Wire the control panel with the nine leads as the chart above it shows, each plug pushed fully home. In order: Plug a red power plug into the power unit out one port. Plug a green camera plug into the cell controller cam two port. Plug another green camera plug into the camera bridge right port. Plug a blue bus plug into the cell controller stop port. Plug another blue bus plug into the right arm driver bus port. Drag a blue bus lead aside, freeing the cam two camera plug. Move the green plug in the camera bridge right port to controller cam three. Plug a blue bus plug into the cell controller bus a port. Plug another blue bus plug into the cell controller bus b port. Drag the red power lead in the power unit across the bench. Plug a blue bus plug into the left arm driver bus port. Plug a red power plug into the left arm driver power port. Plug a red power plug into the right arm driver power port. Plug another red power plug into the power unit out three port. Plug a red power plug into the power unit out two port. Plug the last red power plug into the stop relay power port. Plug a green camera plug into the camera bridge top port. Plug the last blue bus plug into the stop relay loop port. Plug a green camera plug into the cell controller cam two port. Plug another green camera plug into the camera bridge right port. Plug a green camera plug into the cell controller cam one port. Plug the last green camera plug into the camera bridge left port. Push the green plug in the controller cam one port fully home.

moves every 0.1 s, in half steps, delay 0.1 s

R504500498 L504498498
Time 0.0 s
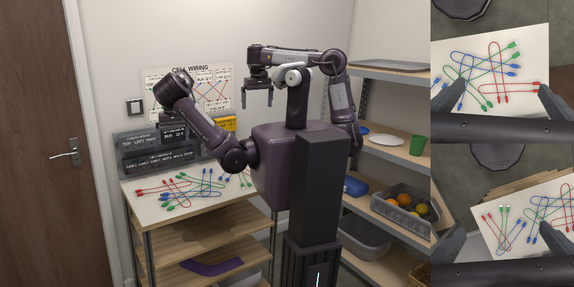C521 R546586577500600500403500474110e608534532 L454619559500600500403500474110e468548484

B502504505
B508514517
B516527532
B522538545
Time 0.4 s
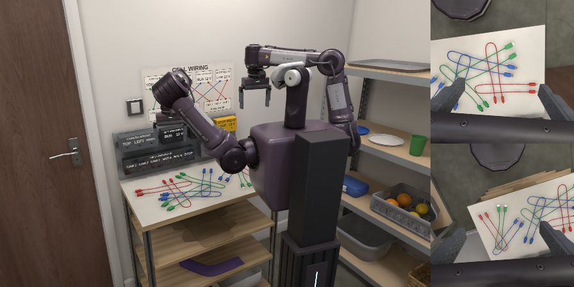C521 R537586577499600500405499469110e599534535 L447618555499600500405499469110e462548481

B525545553
R490500496 B525546555
B523542550
B518533540
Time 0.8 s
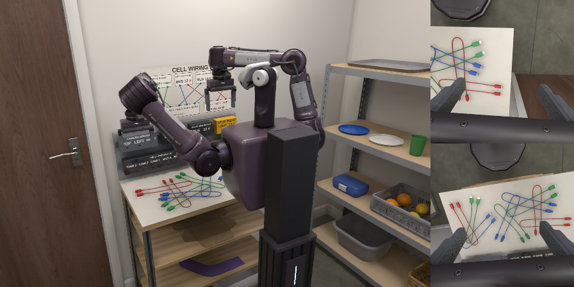C521 R497587575501600500411501454110e569534543 L412620538501600500411501454110e442548468

B512521526
hold
hold
hold
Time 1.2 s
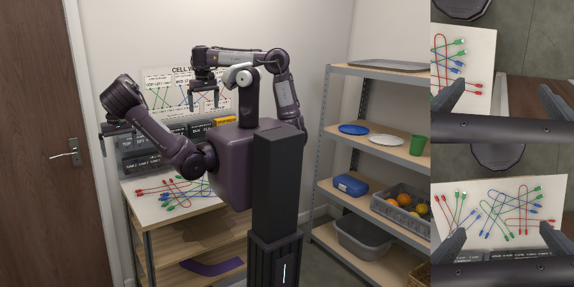C521 R490586572500600500413500450110e562533545 L406619532500600500413500450110e438547463

hold
hold
L492504496
hold
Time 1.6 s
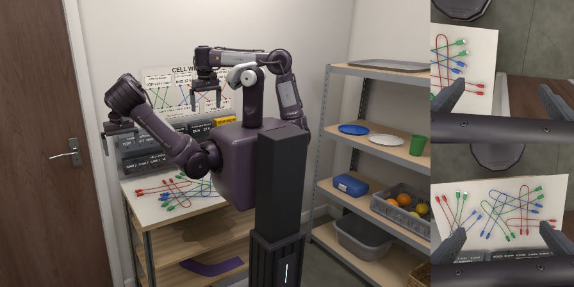C521 R489587572500600500413500450110e561534544 L405619532500600500413500450110e438548463

hold
hold
hold
L502498499
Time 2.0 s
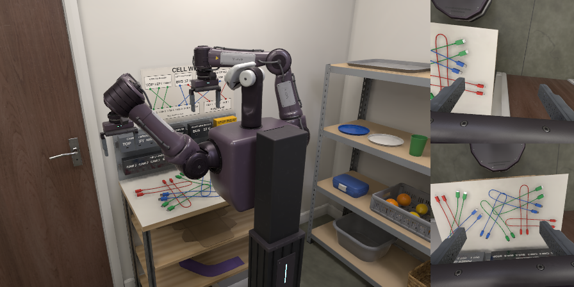C521 R490586573500600500413500450110e561534545 L406619533500600500413500451110e438548463

R500492497e494492499 L499492498e498492504
R502476499e494478499 L502476499e498478504
R504462499e494464499 L504460499e498464504
R507452499e491460489 L506450498e502456506
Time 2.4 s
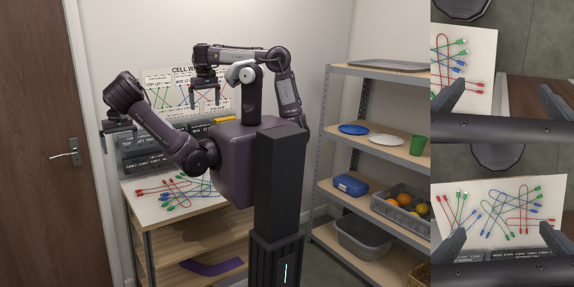C521 R489582572500600500413500450110e561529544 L405614532500600500413500450110e438543464

R504448499e486460483 L504448499e503454508
R503450498e486460488 L502452499e502456506
R502454499e489460496 L502454499e499456506
R503456500e493460501 L503454500e498458504
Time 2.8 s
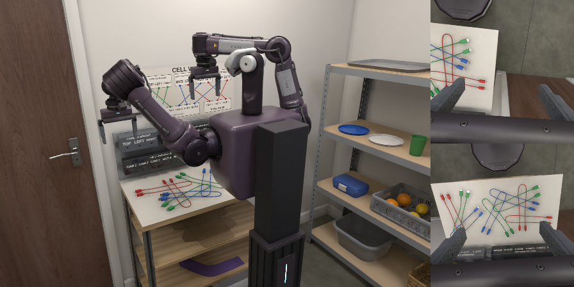C521 R489571572500600500413500450110e559520541 L405604532500600500413500451110e438533464

R504458499e494460502 L503454500e498458504
R504460499e498458504 L504458499e498458504
R504458499e497460502 L504456499e498458504
R504458499e500458503 L503458498e498460504
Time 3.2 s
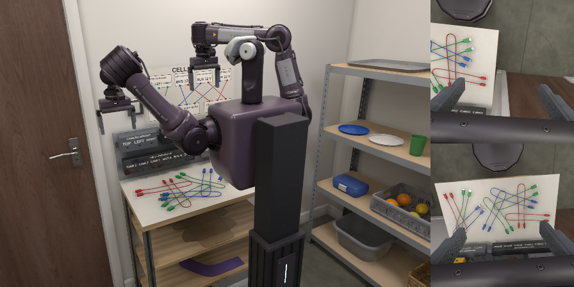C521 R489561573500600500413500450110e559510541 L405594533500600500413500451110e438524464

R504466499e505460519 L503468498e494462502
R504482499e504472525 L504482499e493476501
Re500490513
L503498500
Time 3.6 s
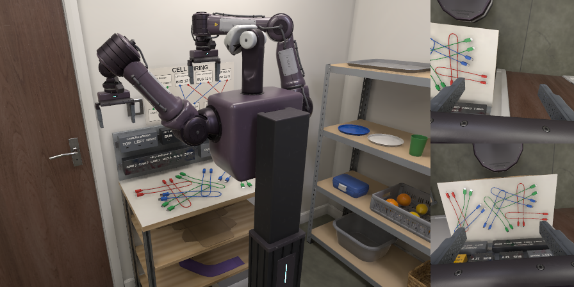C521 R490557573500600500413500450110e561504545 L406590533500600500413500451110e437518463

hold
hold
hold
R516514510504500502460 L502514503505502503460e497506490
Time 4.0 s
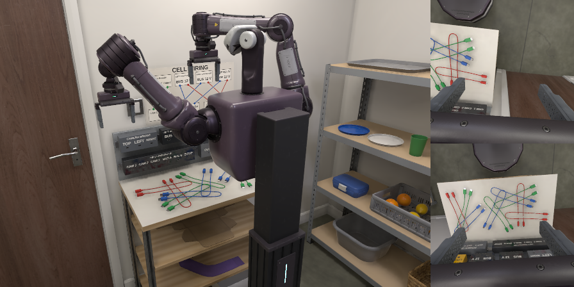C521 R489557573500600500413500450110e561504545 L405590532500600500413500451110e437518463

R529532523508498504460e552502571 L499532511513504507460e492514473
R540544537511496507460e575506581 L499548521519506511460e478532459
R549554545513496510500e581516579 L499558524524506514500e463552453
R551562549516496510500e581524573 L496570527530506515460e458568447
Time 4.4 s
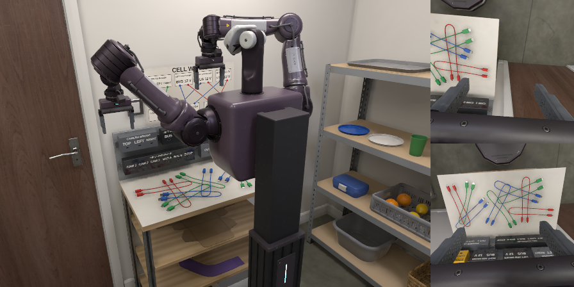C521 R497567580496600508414500449100e576506562 L404600536493599513411500454083e433525455

R553566550516496510460e575532568 L492574529532508515460
R554568552516496510460e573538562 L491576527532508515460
R556568555517496509460 L492576529532508515500
R556566555519494511471 L495576529532508515500
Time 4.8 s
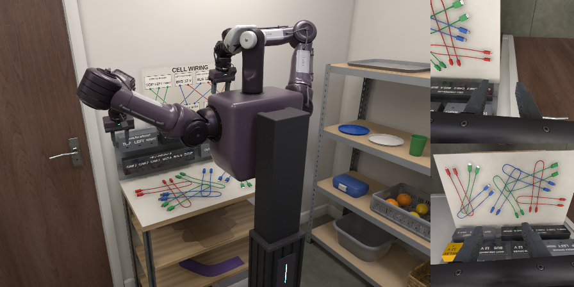C521 R508582592488597520416500446043e593514575 L402617543484592537409500459029e425543444

R556568555517494512500 L495576529531510513500e489556470
R557568552516496510500 L495576529531510513500e497532480
R557568552516496510500e565566540 L494576528533508512500
R554568554516496510500e567582546 L493572526533508512500
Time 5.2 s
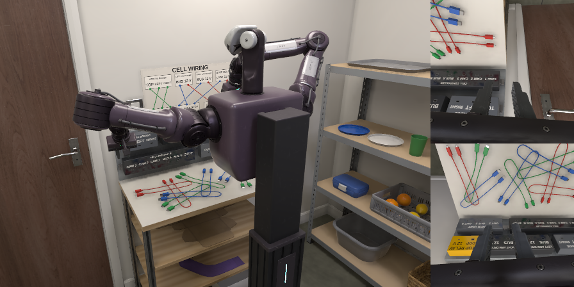C521 R519597604478593531418500443028e609526583 L401634550479578559406501466029e423552440

R555568556516496510500e571584528 L492566522529506510500
R556568555517496512500e575596517 L492554516523504510500
R557566552517496512500e576608509 L495540509516504508500
R557566552516496510500e576620496 L497520502509502505500
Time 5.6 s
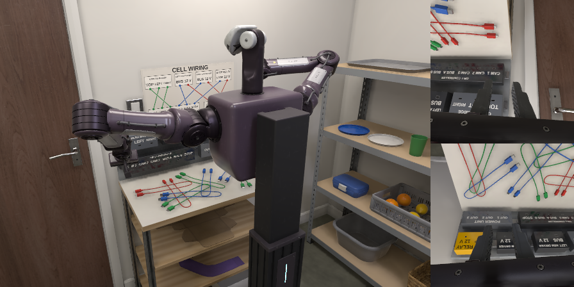C521 R531613617469586540420499440028e626548588 L399646555477566572405500470029e420559441

R555568553517496512500e577630475
R555568556517496512500e575630453
R555568556516496513500
R556568555514496512500
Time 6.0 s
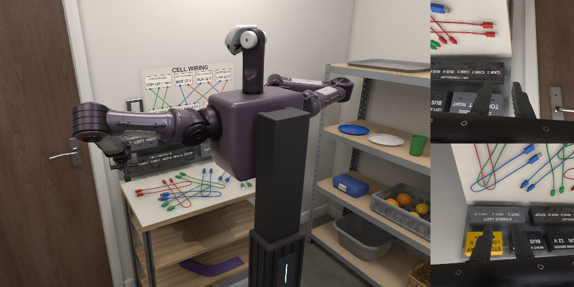C521 R542628629460578548422499437028e642576578 L399647555477564573405500470029e420559441

R555566553517496512500e543566412
R552564553517496512500e530534425
R550558550514496512500e520512445
R539546543513496510500e512496470
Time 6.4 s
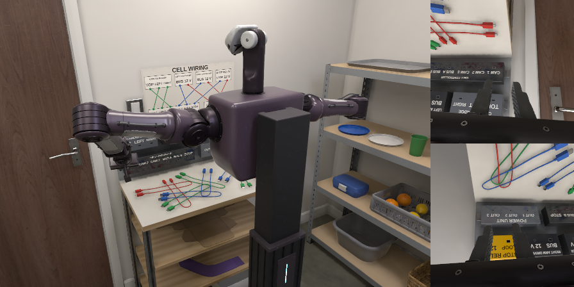C521 R553643640452569555424499435028e650585562 L399647555477564573405500470029e420559441

R528534532511498507500e504492489
R515516516e502492499
hold
R500498500501500502500
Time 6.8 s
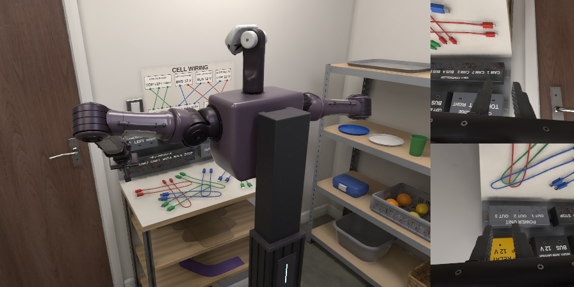C521 R557647645450565557425500434028e650584560 L399647555477564573405500470029e420559441

hold
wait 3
R500498497
R500496497 L502498496
hold
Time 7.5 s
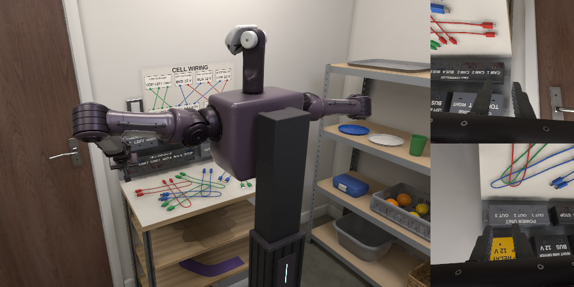C521 R557647645449564558425500434028e650584560 L399647555477564573405500470029e420559441

hold
hold
E491502
E468506
E440511
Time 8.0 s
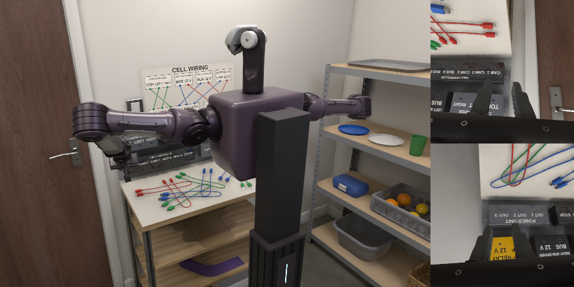C521 R557647645449564558425500434028e650584560 L399647554477564573405500470029e420559441

E421514
E423514
E446510
hold
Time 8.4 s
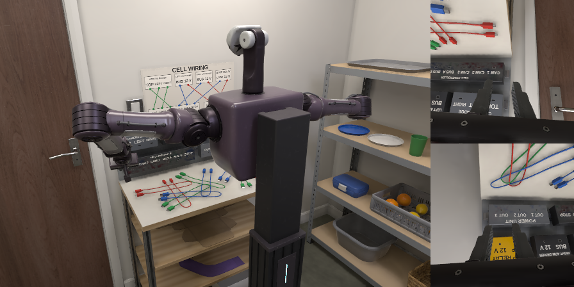C521 R557647645449564558425500434028e650584560 L399647554477564573405500470029e420559441

hold
hold
hold
hold
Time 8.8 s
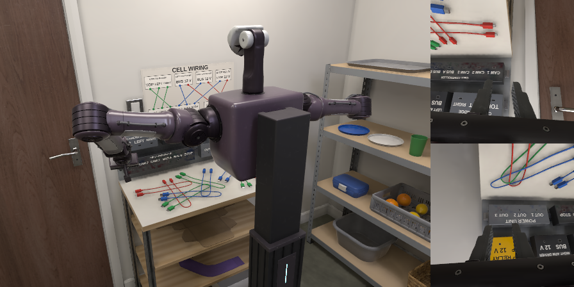C521 R557647645449564558425500434028e650584560 L399647554477564573405500470029e420559441

hold
B500501500
B501508500
B503521500
B505534500
B506540500
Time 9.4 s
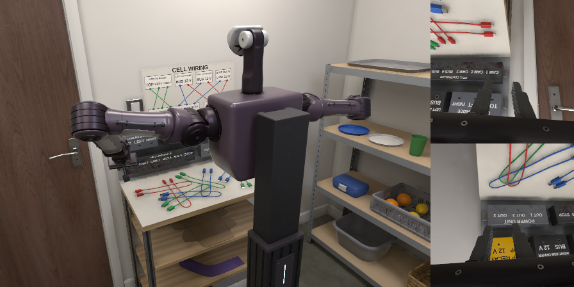C521 R553648643449564557425499434028e643584557 L395646553476564573405499470029e412559438

B505537500
B504525499
hold
hold
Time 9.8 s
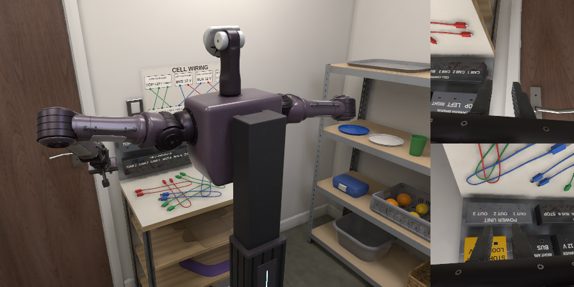C521 R536646637450564558425501434028e632584552 L378648546477564573405501470029e401559434

hold
hold
hold
hold
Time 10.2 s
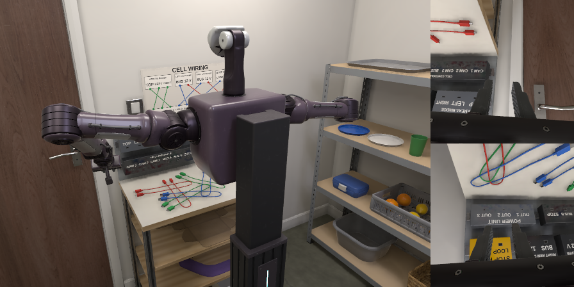C521 R541648639449564558425500434028e633584553 L382647548477564573405499470029e402559435

hold
hold
R507500499
hold
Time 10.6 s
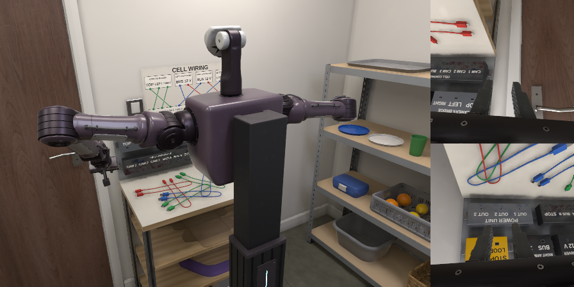C521 R539647638450564558425500434028e633584552 L381647548477564573405500470029e402559434

R495500497500500500497
R475506491498502499500
R455512487497504496500
R436518483496504495500
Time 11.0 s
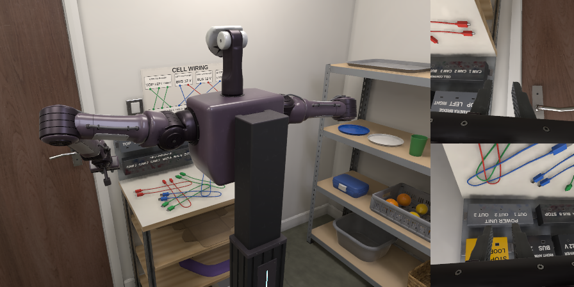C521 R536648637451565558424500435028e631582558 L381647548477564573405500470029e402559435

R423522478496504495500
R413526475494506494500
R408528472493506496500e421482605
R408528472493506496500e408490600
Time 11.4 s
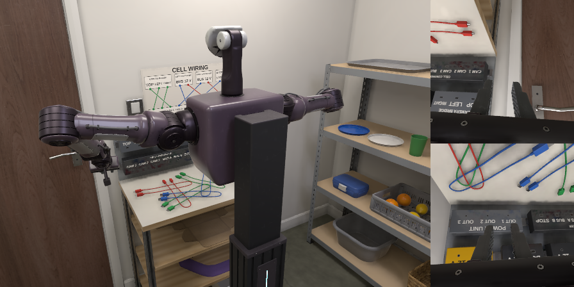C521 R518654633455569557421500438025e617577579 L381647548477564573405500470029e402559434

R409528470493506496500e398494594
R407524474494506494500e385502585
R407526474494506494500e375506573
R407528474493506496500e372510558
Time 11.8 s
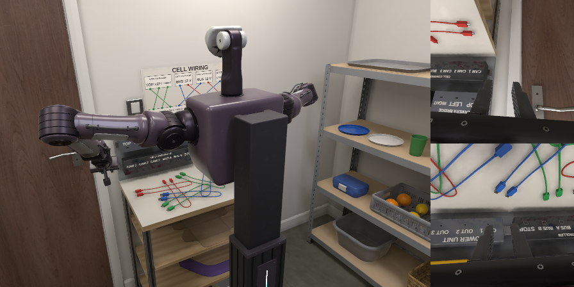C521 R498660627461574555419500442025e593577597 L381647548477564573405500470029e402559434

R410528473493506496500e374516542
R410528473491506495500e374522529
R410526473491508495500e375528516
R410526473493508496500e381530505
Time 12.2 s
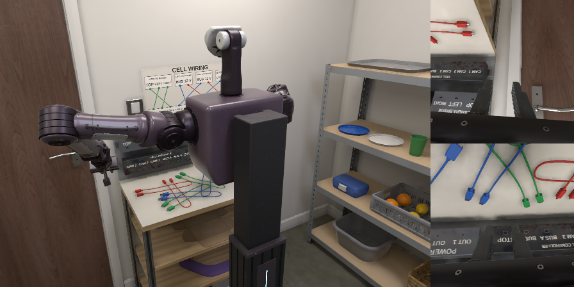C521 R477667621466578552416500446025e565582604 L381647548477564573405500470029e402559434

R410526473493506496500e386532492
R410526473493506496500e390528485
R413528475493506496500e394526476
R419530478495506497500
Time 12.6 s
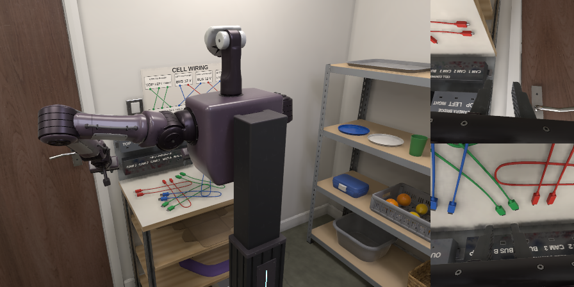C521 R456673615472582550413500450025e541588600 L381647548477564573405500470029e402559434

R430534482495504497500
R448536490496502498500
R465536497497502501500
R483534502
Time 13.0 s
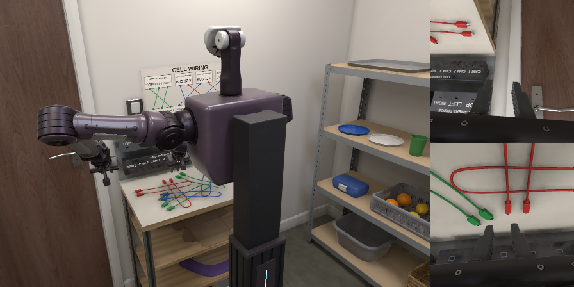C521 R442681612475584548412500453025e528594593 L381647548477564573405500470029e402558434

R495526504
R501512503
hold
hold
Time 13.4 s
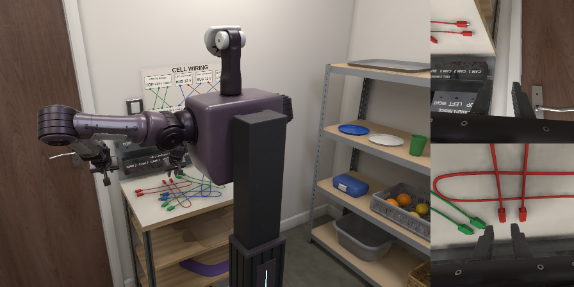C521 R440686613475584547411500453025e526596592 L381647548477564573405500470029e402558434

R503498499500500500500
hold
R502500501
R500508504498500499500
R497518510
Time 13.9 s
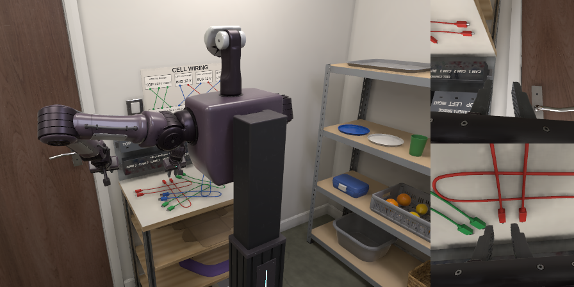C521 R440687613475585547411500453025e526597592 L381647548477564573405500470029e402559434

R495526513498502499500e481512485
R497530514e477510483
R498528512
R498522508
